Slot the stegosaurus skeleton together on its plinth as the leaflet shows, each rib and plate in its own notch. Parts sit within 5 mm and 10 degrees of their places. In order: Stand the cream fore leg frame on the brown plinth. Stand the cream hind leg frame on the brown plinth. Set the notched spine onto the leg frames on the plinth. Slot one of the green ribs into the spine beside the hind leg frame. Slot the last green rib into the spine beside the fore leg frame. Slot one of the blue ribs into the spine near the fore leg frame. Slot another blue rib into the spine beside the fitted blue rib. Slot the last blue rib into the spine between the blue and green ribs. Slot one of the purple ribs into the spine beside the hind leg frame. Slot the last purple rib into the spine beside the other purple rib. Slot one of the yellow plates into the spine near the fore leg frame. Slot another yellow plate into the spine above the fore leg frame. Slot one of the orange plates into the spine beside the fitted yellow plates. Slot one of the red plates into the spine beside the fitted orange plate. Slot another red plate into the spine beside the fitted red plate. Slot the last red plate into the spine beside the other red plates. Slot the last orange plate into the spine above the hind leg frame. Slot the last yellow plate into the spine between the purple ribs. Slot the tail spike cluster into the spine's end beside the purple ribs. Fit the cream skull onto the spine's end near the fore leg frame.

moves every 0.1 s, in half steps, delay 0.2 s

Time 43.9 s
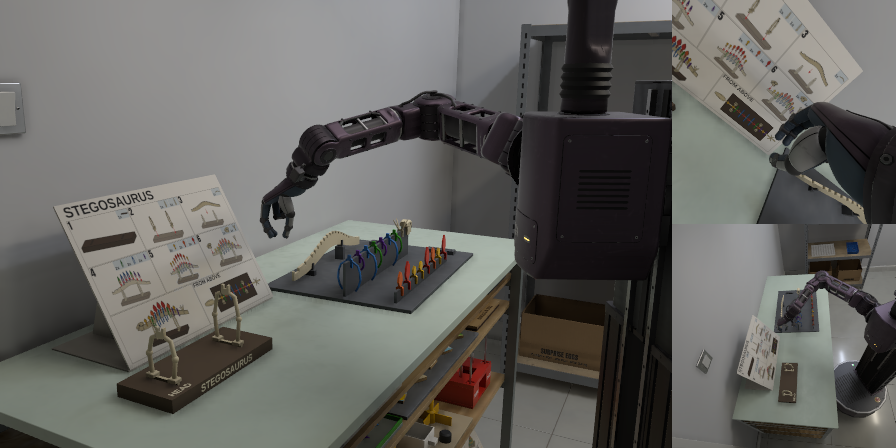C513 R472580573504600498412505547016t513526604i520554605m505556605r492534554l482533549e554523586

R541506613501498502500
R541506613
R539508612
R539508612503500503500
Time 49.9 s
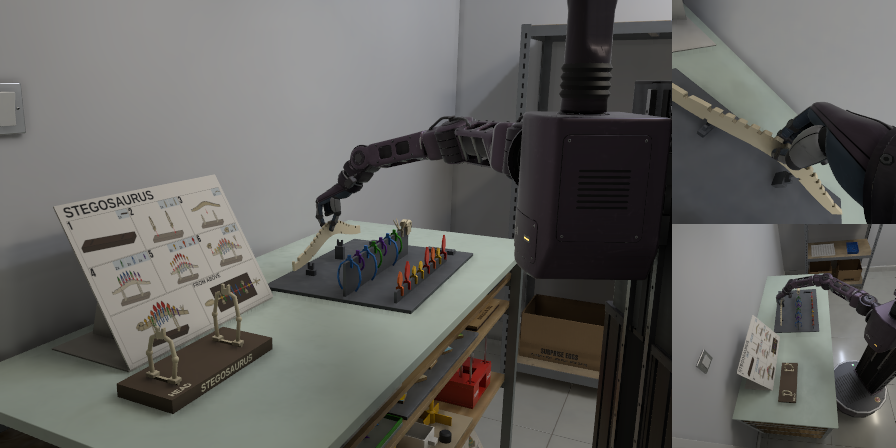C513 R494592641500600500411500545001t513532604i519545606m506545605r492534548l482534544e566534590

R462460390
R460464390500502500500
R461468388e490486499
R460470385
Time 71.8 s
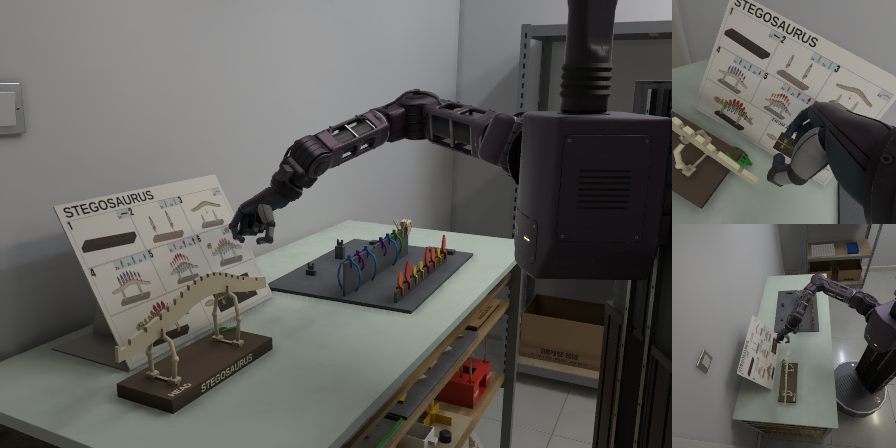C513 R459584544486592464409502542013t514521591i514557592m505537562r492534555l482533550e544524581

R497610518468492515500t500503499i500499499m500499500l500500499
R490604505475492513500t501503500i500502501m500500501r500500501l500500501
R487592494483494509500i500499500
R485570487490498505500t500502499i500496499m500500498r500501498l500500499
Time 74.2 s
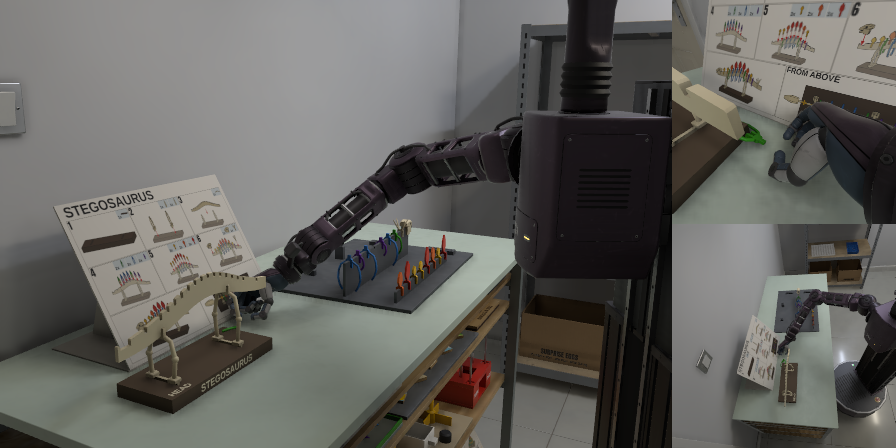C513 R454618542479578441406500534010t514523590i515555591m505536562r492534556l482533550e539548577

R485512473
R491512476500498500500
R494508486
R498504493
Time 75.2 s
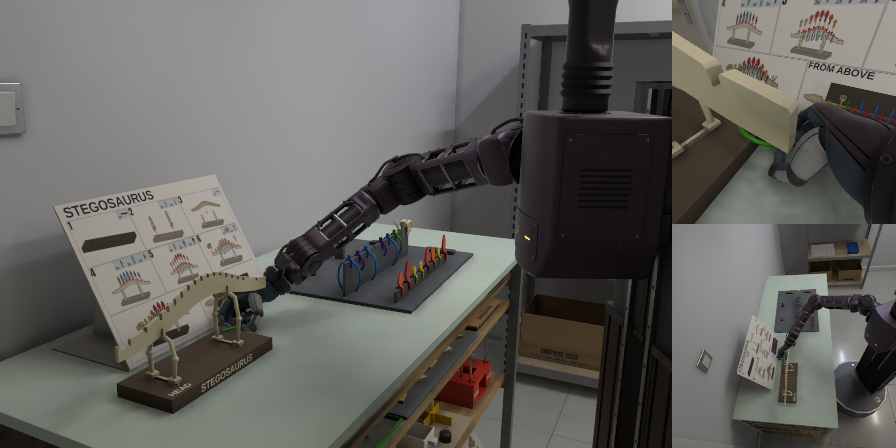C513 R450621536479578441405500532010t515523590i515555591m505536562r492534556l483533550e535553573

hold
hold
Rl499500501
hold
R503500497
hold
hold
R501502498
hold
Rl501501500
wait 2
Rt500505500i500496500
R503502497l499500500
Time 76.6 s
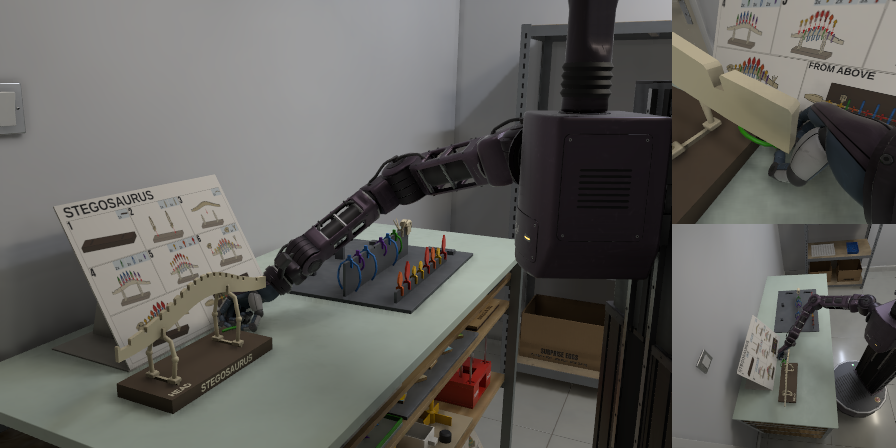C513 R450620536479578441405500532010t515523590i515555591m505536562r492534556l483533550e535552573

Ri500496500
R502500499i500496500
Rt500501500i500496500
Rt500496500i501495500
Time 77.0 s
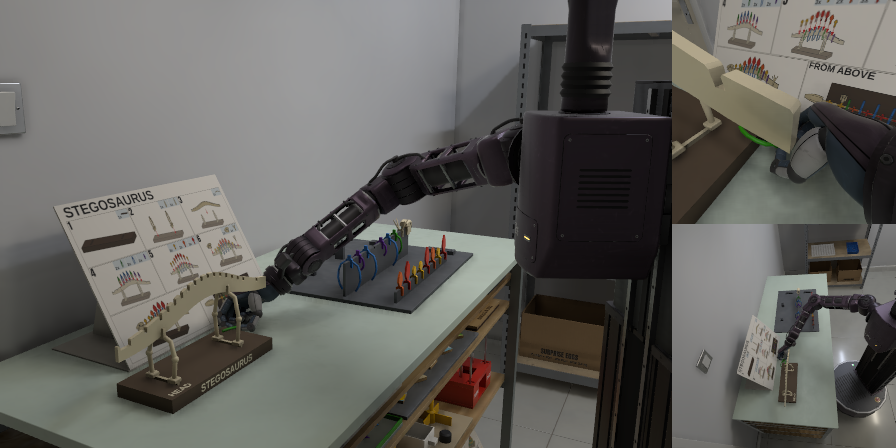C513 R451621536479578441405500532003t515528590i515551591m505536562r492534556l482533550e536552573

Ri501495500
Ri501495500
Rt500499500i500499500
Rt500504499i500498499m500500499r500500499l500500499
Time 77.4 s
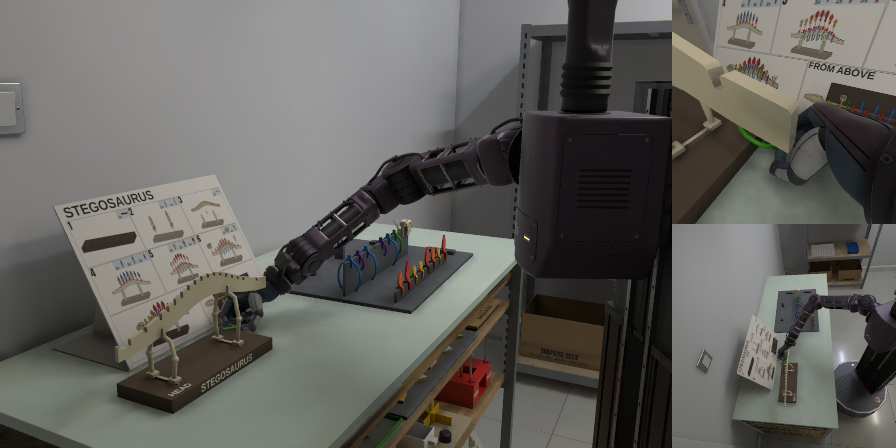C513 R451621536480578440405500532003t515525590i516545592m505536562r492534556l482533550e536552574

Rt500506498i500498498m500500497r500500497l500500498
Rl501500498
R501500496t500504499m500500497l501500498
R501502496m500500497r500500498l500500498
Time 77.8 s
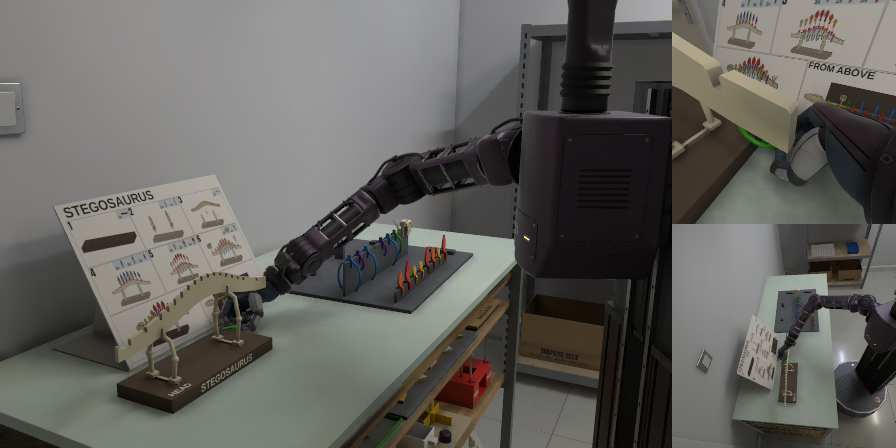C513 R451621536480578440405500532001t514527590i516544591m505537560r492534554l482533548e536552574

Ri500498500r500500498l500500498
Rt500503499m500500498r500500498l500500498
R501500498t500504499i500497500m500500498r500501498
Rl500501498
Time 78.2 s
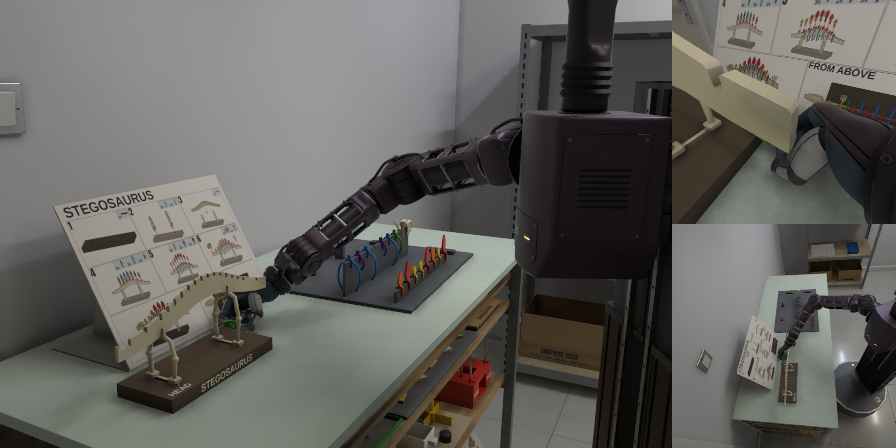C513 R451621536479578440405500532000t515528590i516543590m506537557r492534552l482533547e535552573

Rt500504498m500501498r500501498
R503502497
Rr500501499
hold
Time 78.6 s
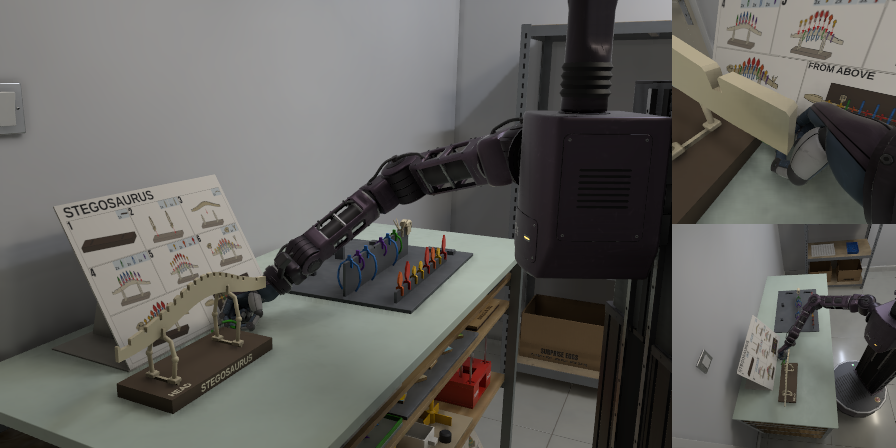C513 R450620536479578440405500533000t514528591i516542591m506537555r492535549l482534544e535552573

hold
hold
R502500499
hold
R503496503
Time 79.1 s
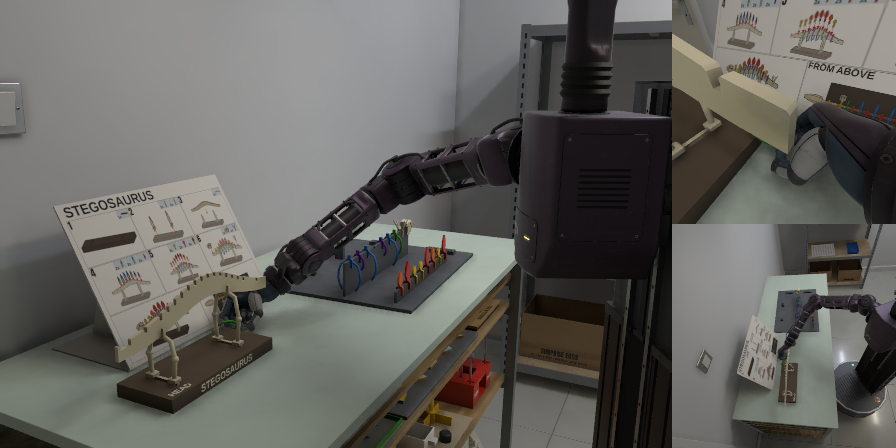C513 R451620536479577440405500533000t514528591i516542591m506538555r492535549l482534544e536552574

R506492508
R510486514i500499500
R513484519t500503498
R514482521m500499501r500500501l500500501
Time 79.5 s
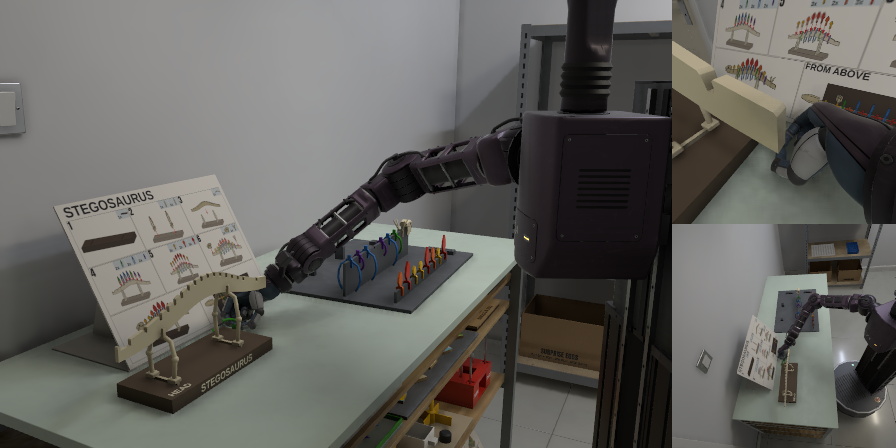C513 R451619538480578440405500533000t515528591i516543591m506538555r492535549l482534544e536551575

R514482523m500499502
R516484524
R516486524
R515488519
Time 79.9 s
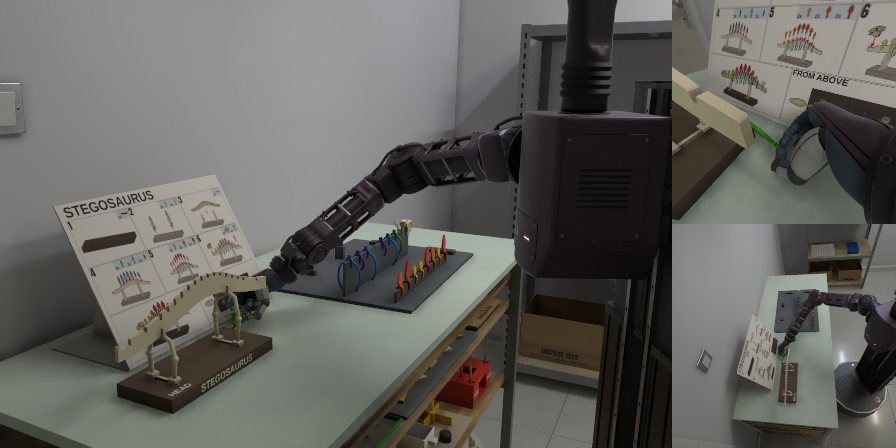C513 R454617542479578440405500533000t515529590i516543591m506537556r492535550l482534545e538547577

R510490514
R507492511t501503500i501497499r500499501l501499501
hold
hold
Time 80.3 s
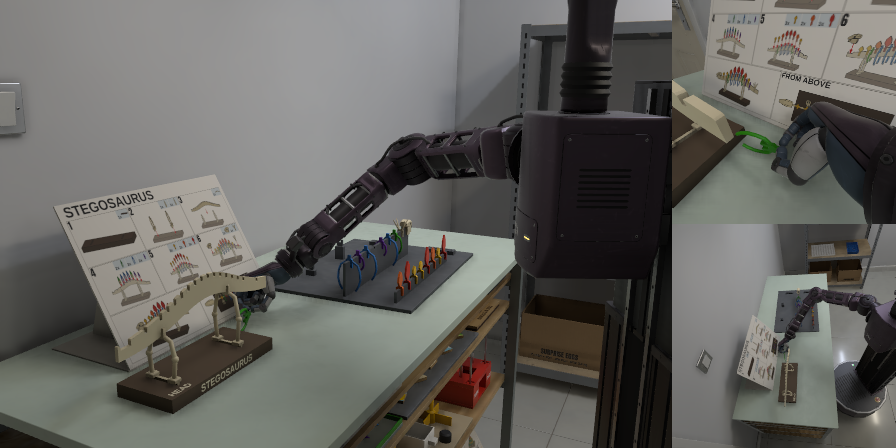C513 R456614546479578440405500533000t514529590i516543592m506537557r492535550l482534545e539542579

Rt500503499i500497498
hold
hold
R501496498
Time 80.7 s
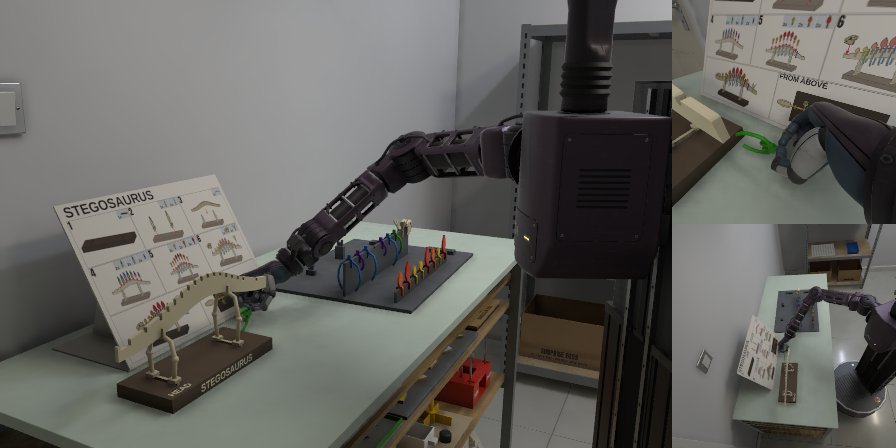C513 R456614547480578440405500533000t515530590i516543592m506537557r492534551l483533546e539542579

R501492498502500501500
R496482499506498502500
R492474500510494503500
R488462498513490506500
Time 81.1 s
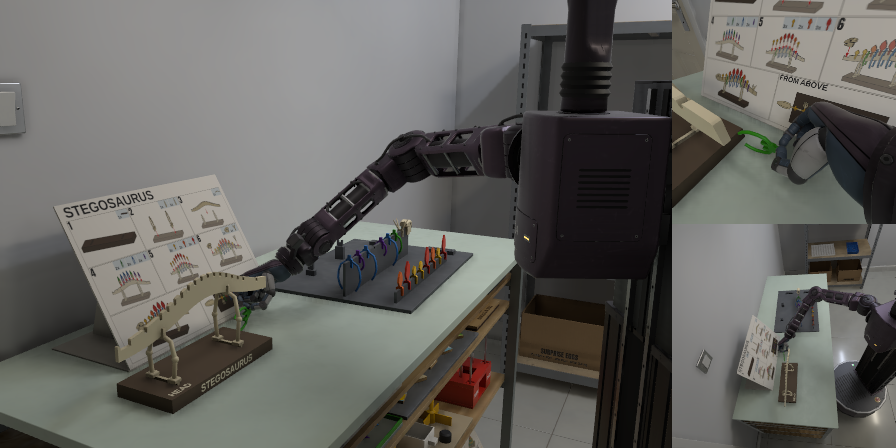C513 R456613547479578441405499532000t515530590i516543592m506537557r492534551l483533546e540541579

R487456496519486508500
R486454492524482509500
R485456489527482508500
R486460485527482508500
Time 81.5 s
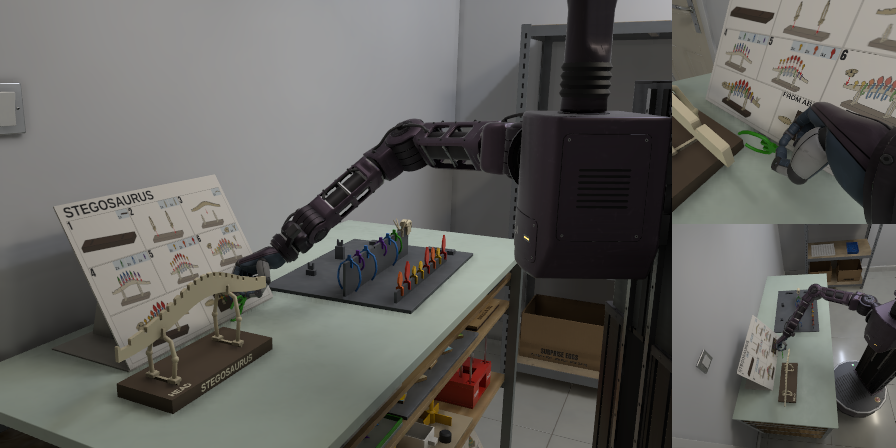C513 R453606547480583447403493525000t515530590i516543592m506537557r492534551l483533546e538536578

R488462484526482510500
R491464483526480510500
R491462481526480510500
R492464479526480510500t500502499
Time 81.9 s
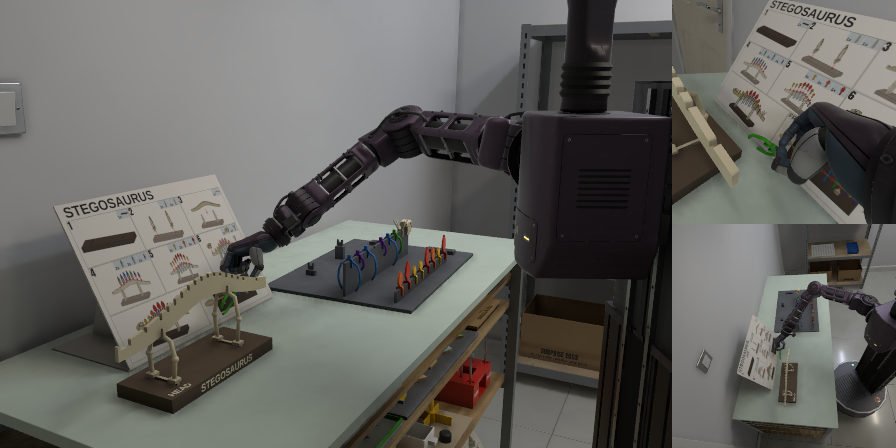C513 R450598545480590462402482508000t515531590i516541591m506537557r492534551l483533546e535527577

R494466479526482510500t500503499
R496478486i500498499
R498490493508496502500i501497498m500500499r500501499l500501499
Rt501503499
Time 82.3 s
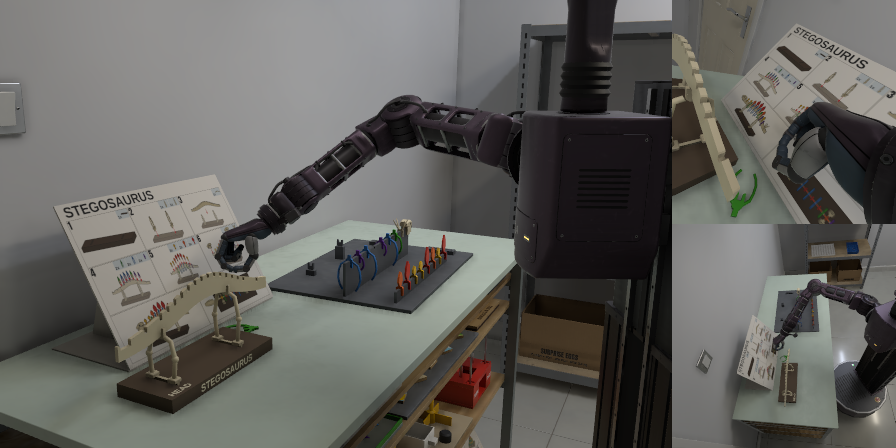C513 R448592542478594475403476494000t515532590i516541591m506537557r492534551l483533546e534523575

Rm500501498r500501498l500501499
Rt501502499i500499499m500501500r499500499
Rt500502500m500500501r499500500
Rl500499501
Rr500500501
hold
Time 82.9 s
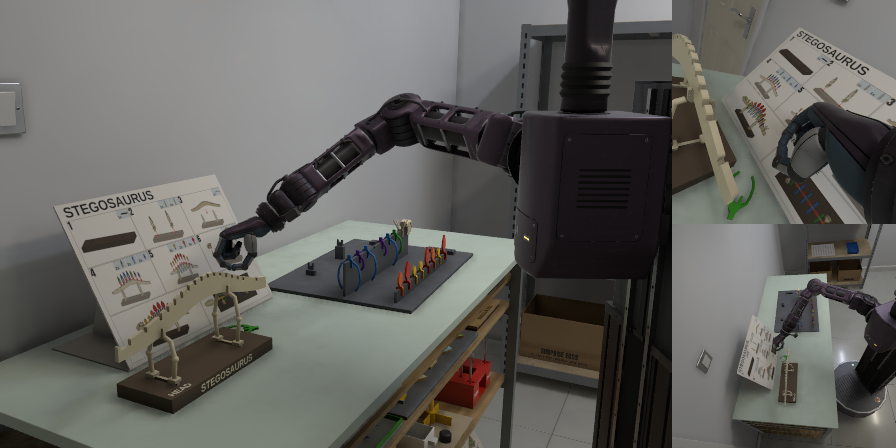C513 R448592542478595475403476493000t515532590i517542591m506537556r491535550l482534546e534523575

Rt500501499m500500501
R504498501500502500500t500499499i499502500m500500502r500500501l500500501
R506498506498504499500t500494500i499509501m500500504r500498503l500500502
R512500514496510499500t500492502i498513501m500500505r500499503l500500503
R517500520494518500500t500493501r500499503
R522500525492528500500
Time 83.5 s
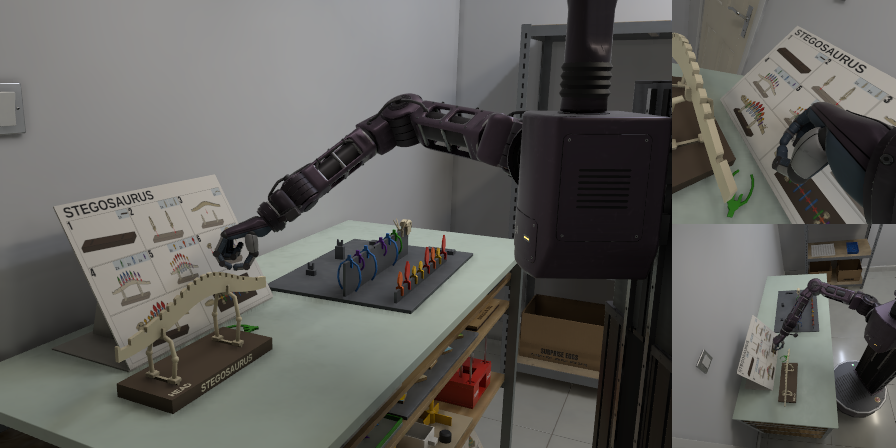C513 R449592543478594475403477497002t514528590i516549592m506537560r492534553l482533548e535523576

R525500528490534499500r500500502
R525502527488538498500
R526504525488538498500l501500501
R525504520488538498500
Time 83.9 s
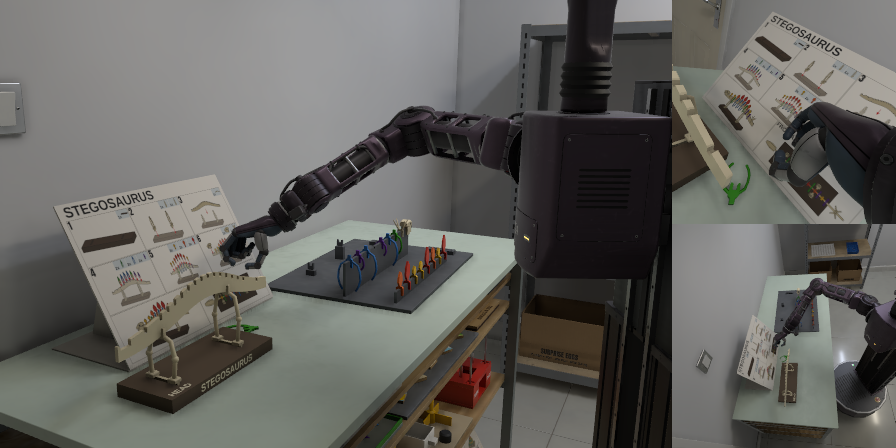C513 R453593548474593474404478516009t514524591i515555592m506537562r492534555l482534549e541529581

R524508516488538498500
R523510513489538501500l500499500
R524512511489538501500
R523514507488538498500
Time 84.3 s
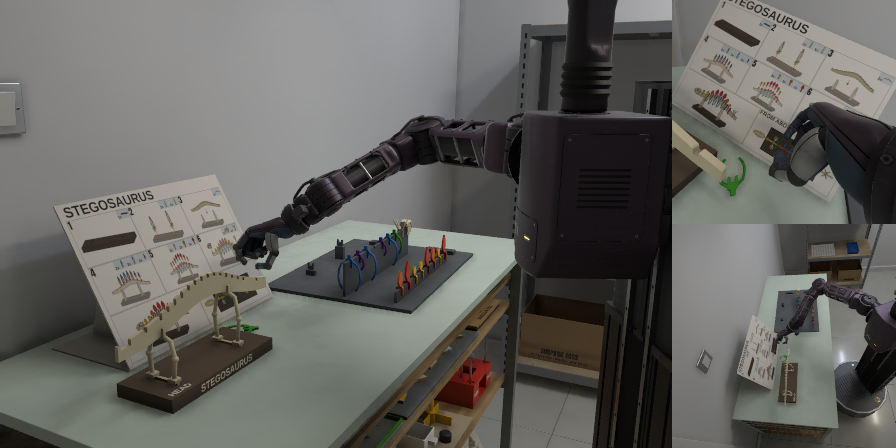C513 R458594553467591474413481545010t514524591i515555592m506537562r492534556l482533550e548535584

R524518503488538498500
R523522499488538498500e493510496
R523524499488538498500e491508495
R523528494488538498500
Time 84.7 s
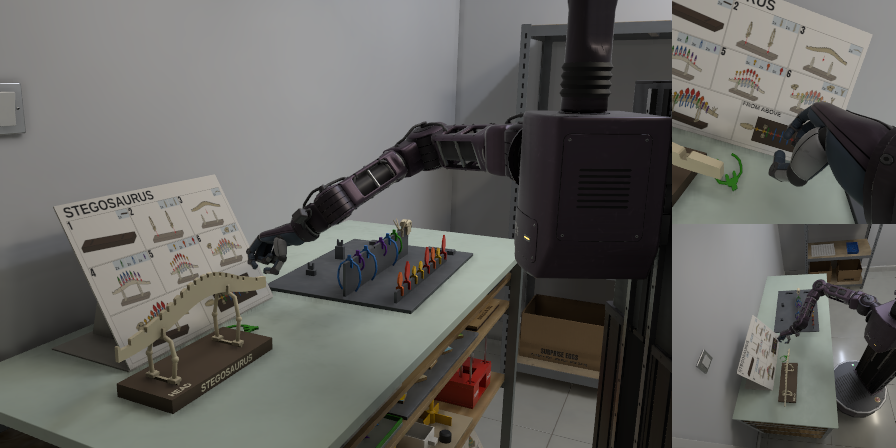C513 R462597554462589476425486565010t514524591i515555592m506537562r492534556l482533550e549537584

R522532490488538498500
R522538484488538498500
R518542481488536498500
R514548475490532497500
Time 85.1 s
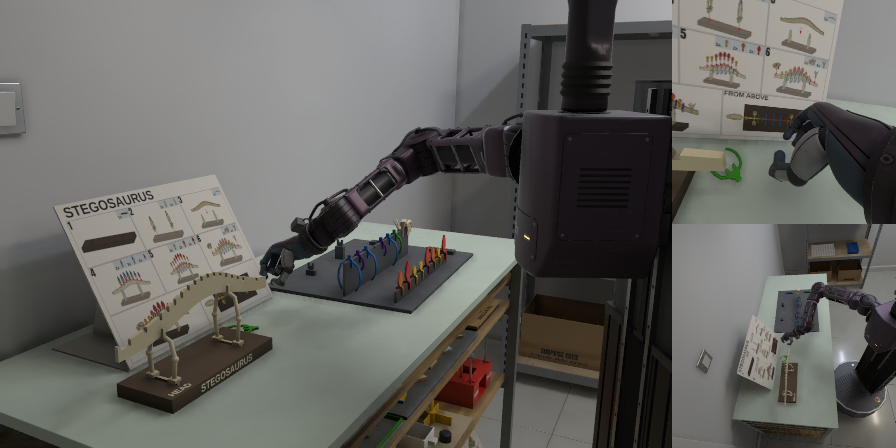C513 R466604553456587479447494585010t514524591i515555592m506537562r492534556l482533550e545541582

R507550471492526498500
R499544470496518499500e463524472
R496536474498510499500
R493522481
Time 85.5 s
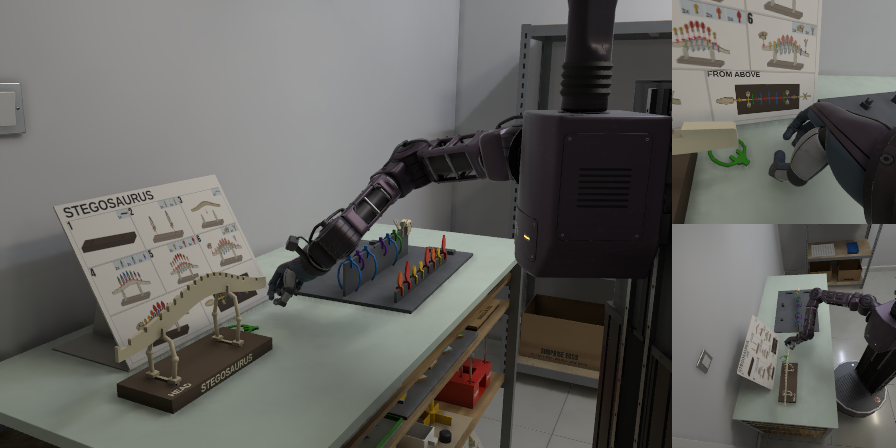C513 R468613548453587482464499593010t514524591i515555592m506537562r492534556l482533550e539547577

R495514488
R496506493500500500500
R499502496
hold
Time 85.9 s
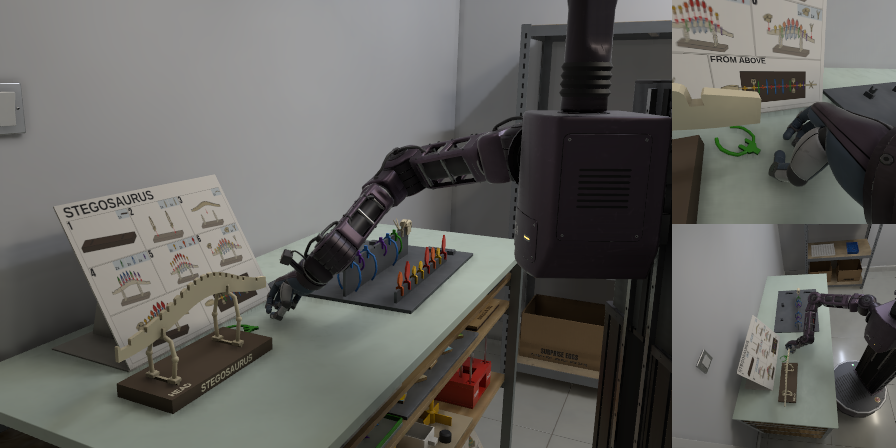C513 R466617546453587483465500594010t514524591i515555592m506537562r492534556l482533550e536548575

R501500498
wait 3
R499498496
R495500494
R488504490500502500500
R481508486
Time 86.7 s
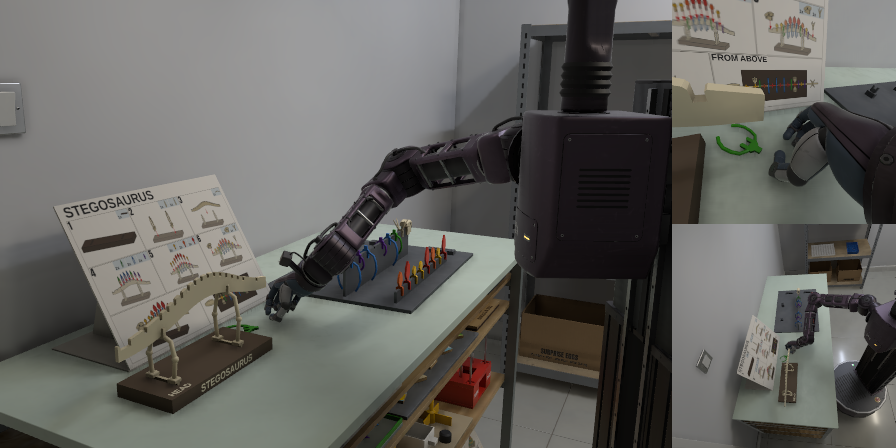C513 R466617545453587483465500594010t514524591i515555592m506537562r492534556l482533550e535549574

R478510483
R479512481500502500500
R484512485
R487512488
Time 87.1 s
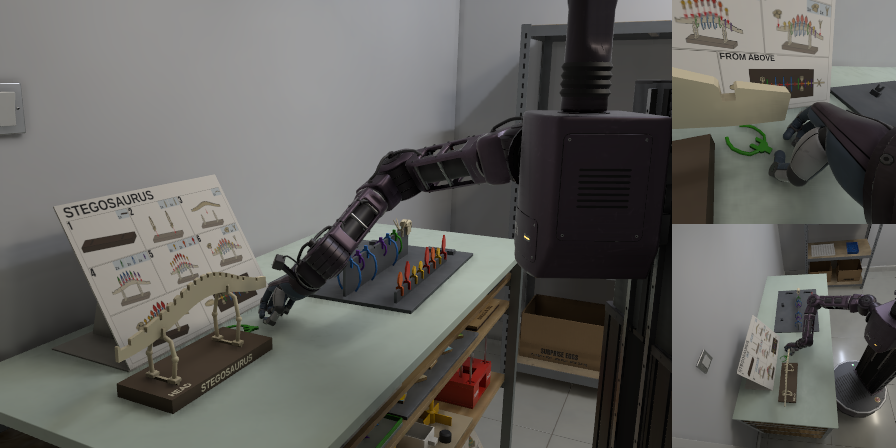C513 R462619543453587483466500594010t514524591i515555592m506537562r492534556l482533550e531551570

R494508494501502502500
R497504497
hold
hold
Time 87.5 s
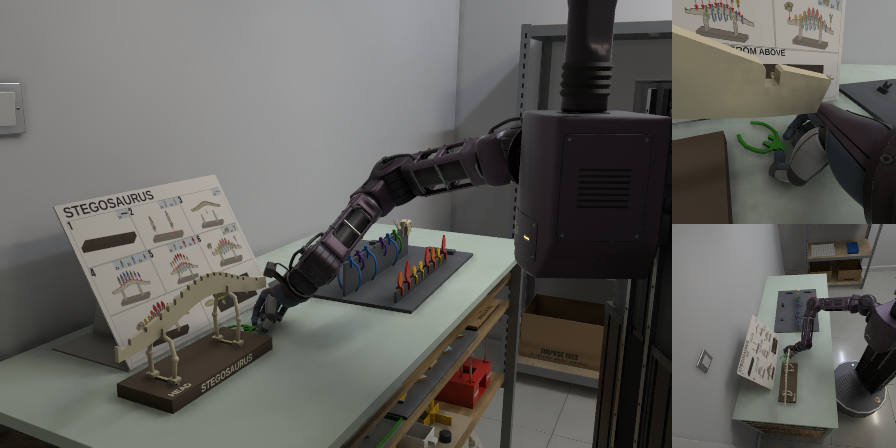C513 R460621541452586484468500595010t514524591i515555592m506537562r492534556l482533550e529553568

hold
hold
R502500499
hold
R502502499
hold
hold
R501502498
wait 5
R501500498
Rt499500500i500501500
hold
Rt499499500
hold
Rt499504500i500495500
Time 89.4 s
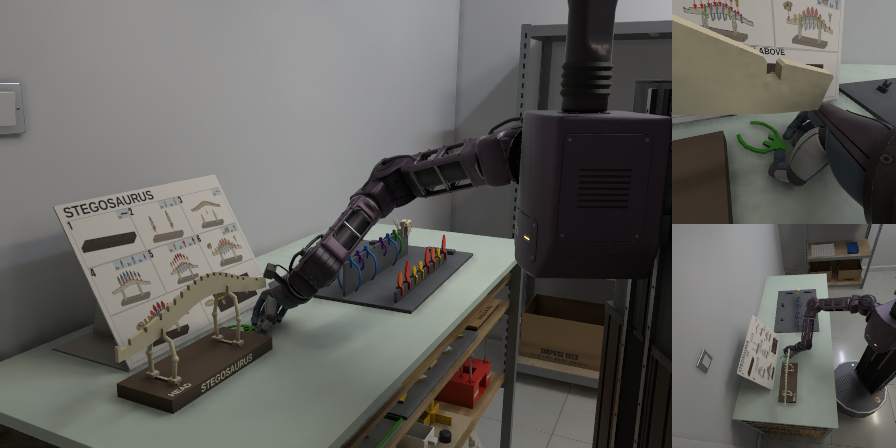C513 R459621541452586484468499595010t515524590i515555591m506537562r492534556l482533550e529553568

Rt500504500
hold
R501502498i501495500
Rt500502500i501495500
hold
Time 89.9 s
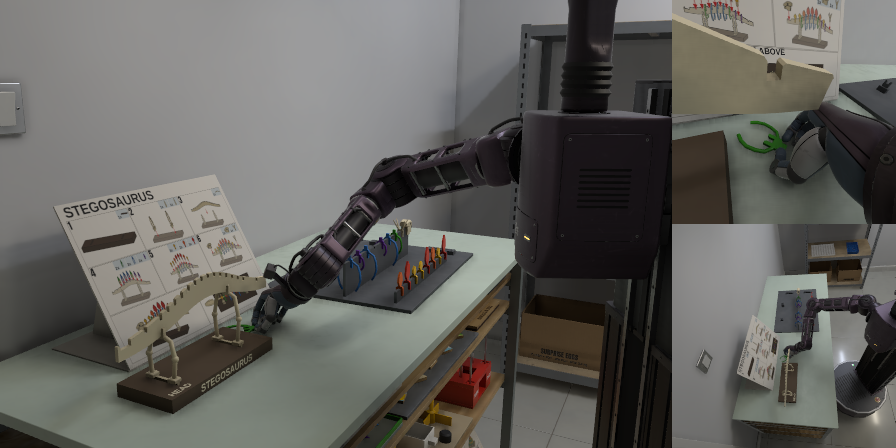C513 R459622541452586484468499595004t515527590i515550592m506537562r492534556l482533550e529553568

R501500498t499497500i500495500
Ri500497500
Rt500501500i500498499
Rt500505499i500498498m500500497r500500497l500500498
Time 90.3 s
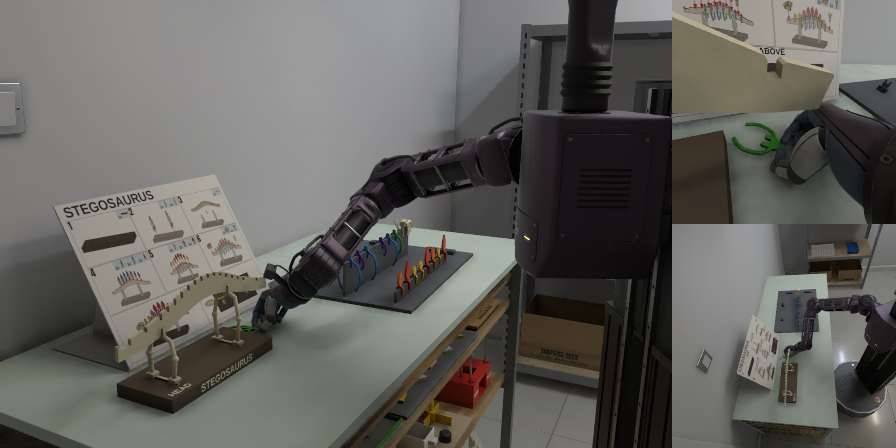C513 R459622541452586484468499595002t515526590i516545592m506537562r492534556l482533550e529553568

Rl501500498
R501502498
Rt500502500i500498499m500500497r500500498l501500498
hold
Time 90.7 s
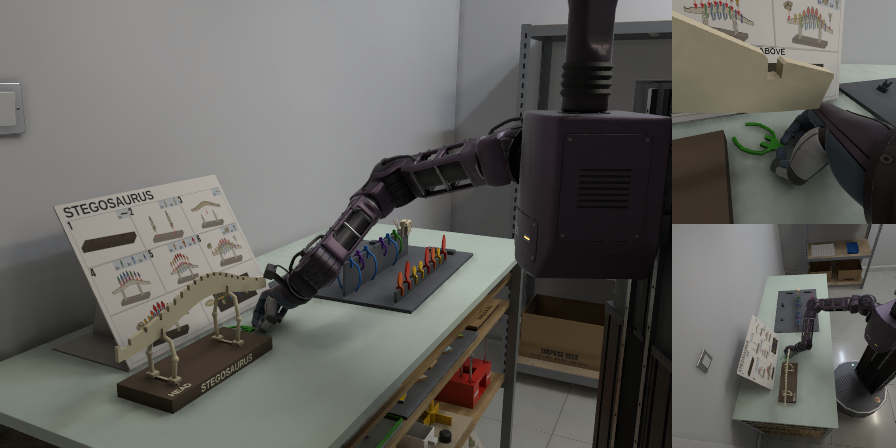C513 R460622541452586484468499595000t515528590i516545591m506537558r492534552l483533547e529553568

R500500500r500501498l500501499
Rl500501499
Rt500503499i501497499m500500499
Rt500504499i501496499r500501499l500501499
Ri501496498m500500498r500501498l500501499
Rl500501499
R501502498i500496498l500500499
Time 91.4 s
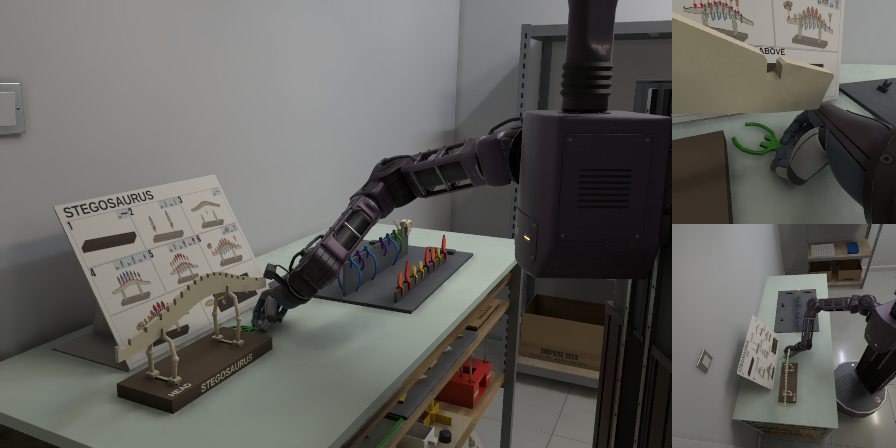C513 R460622541452586484468499595000t515528590i516545591m506537557r492535551l482534546e529553568

Rt500505498m500500499r500500499
hold
R502500499
R504498501
R507494504
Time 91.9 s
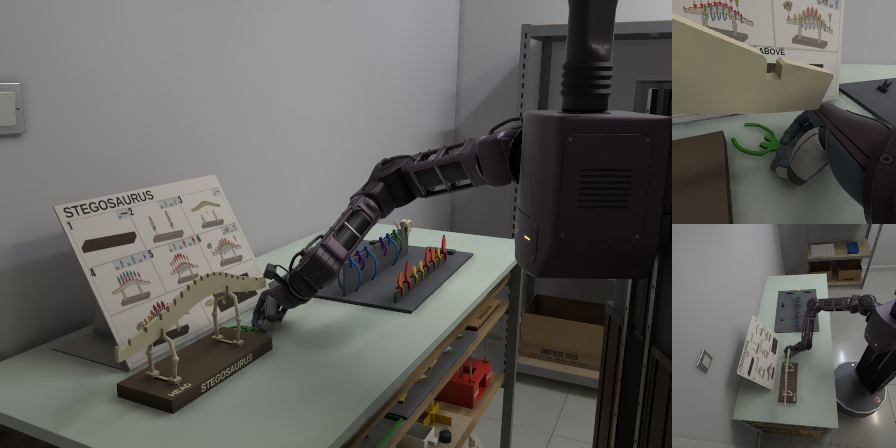C513 R460622541452586484468499595000t515528590i516545592m506537555r492535549l482534544e529553568

R514488508t500504499
R521482513500500500500t500503499i501497498m500500501
R526478516r500500501l500500501
R527476521m500500502
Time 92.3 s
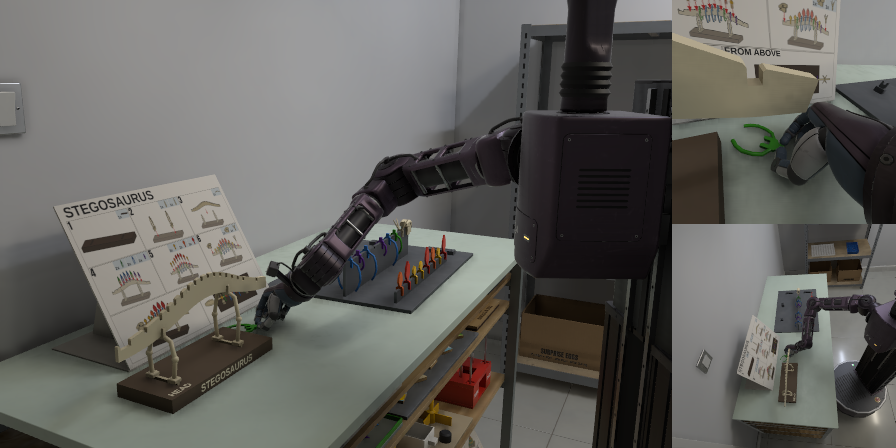C513 R461620543452586484468499595000t514528590i516545592m506537555r492535549l482534544e531552569

R527478521r500500502
R527478521
R526480518
R523484515
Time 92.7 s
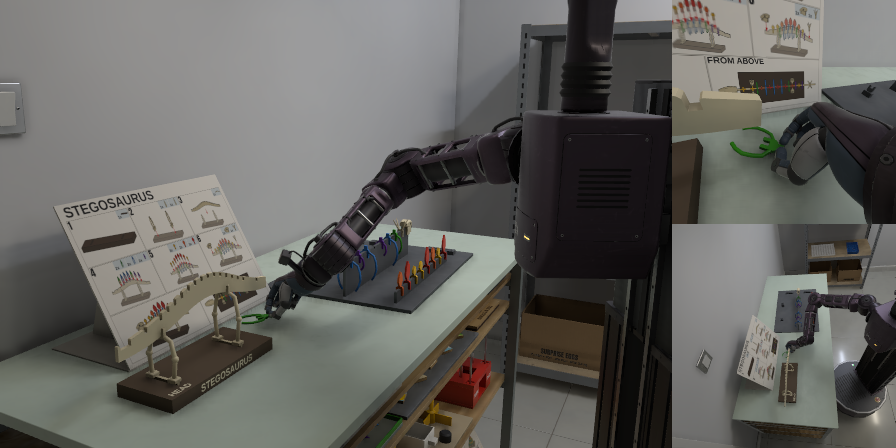C513 R467616547452586484468500595000t514528590i516545592m506537556r492535550l482534545e536550574

R516490509
R509494505
hold
hold
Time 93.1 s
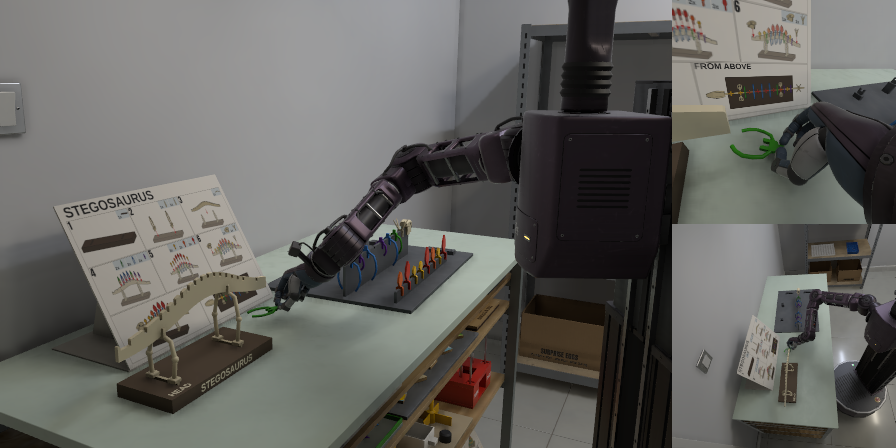C513 R470613550452586484468500595000t514528590i516545592m506537557r492535551l482534545e541548578

hold
R501498498
R499496502502498499500
R500488508506496495500
R497482516509494492500
R491472524514492490500
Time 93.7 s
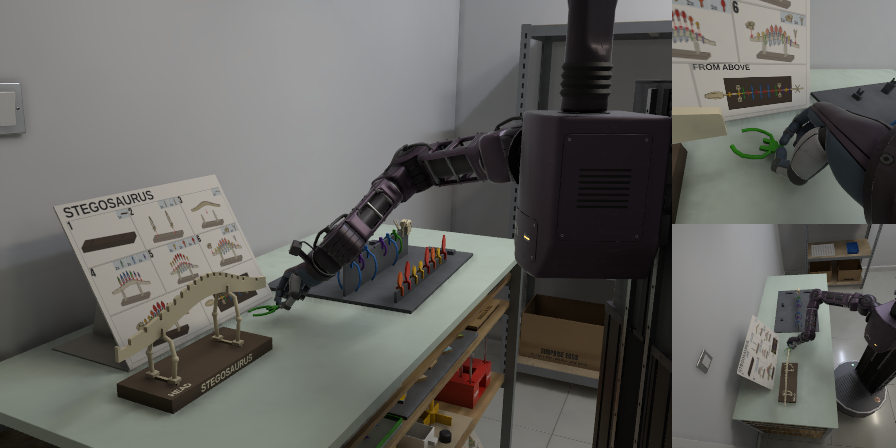C513 R470613550453587484467499595000t514528590i516545592m506537557r492535551l482534545e541547579

R486466531519490487500i500498499l501499501
R484464533522486484500e495468503
R483464528524484482500
R482464526525484480500
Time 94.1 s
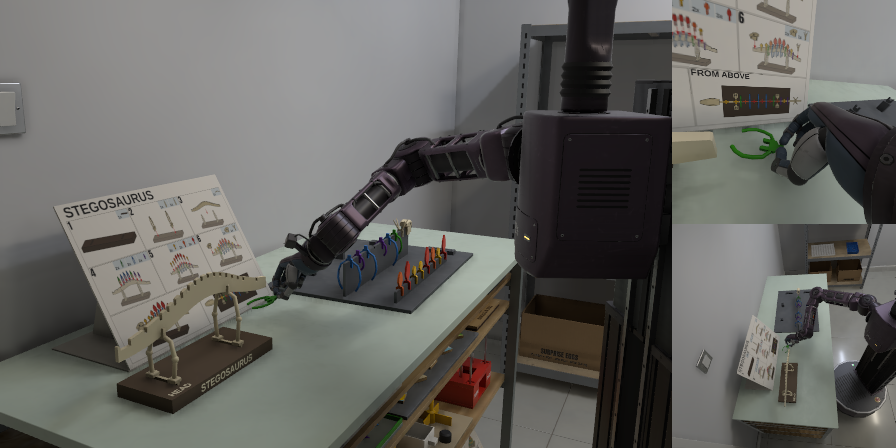C513 R469608556461591491461493592000t514528590i516545592m506537557r492535551l482534546e541542580

R480466523525486480500
R480466523524486482500
R481466521526484483500
R482466519526484483500
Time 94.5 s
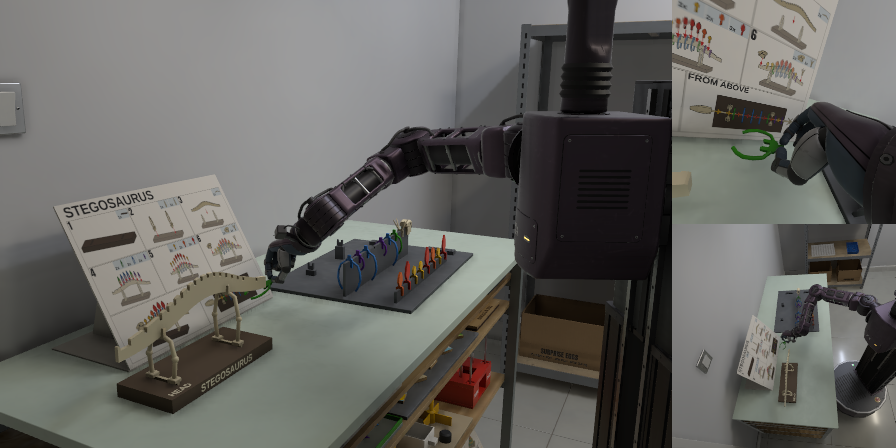C513 R465601562473596503450484585000t514529590i516545592m506537557r492535551l482533546e539538579

R484468518525486480500
R484468518524486482500e482470490
R482466518524484482500
R482466518526484483500e483466487
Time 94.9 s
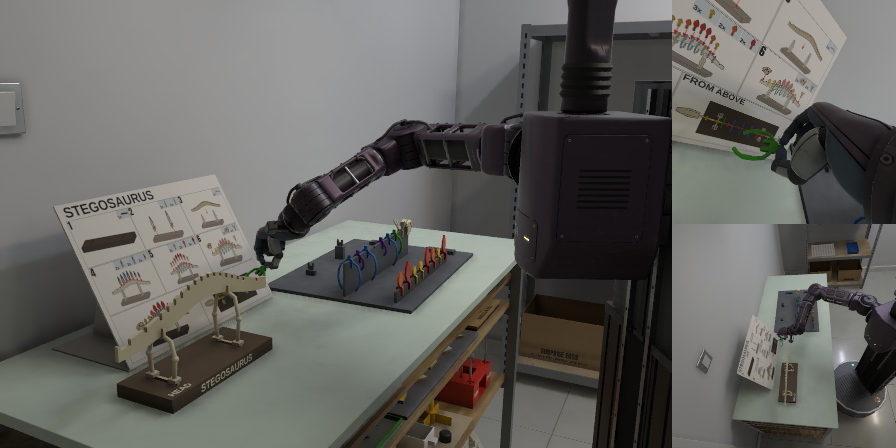C513 R462595567485597517439477576000t514529590i516545592m506537557r492535551l482533546e536534577

R482466518525484480500
R482466518525486480500
R485464516524486482500
R485464514526484483500
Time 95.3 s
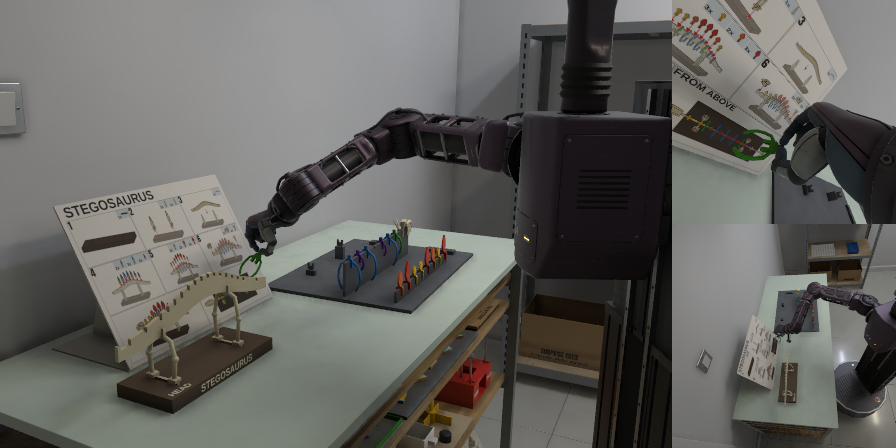C513 R459590571493595530430474566000t514529590i516545592m506537557r492535551l482533546e533529575

R487464517526484483500
R485462516525484480500
R485462516525486480500
R485460516524484482500
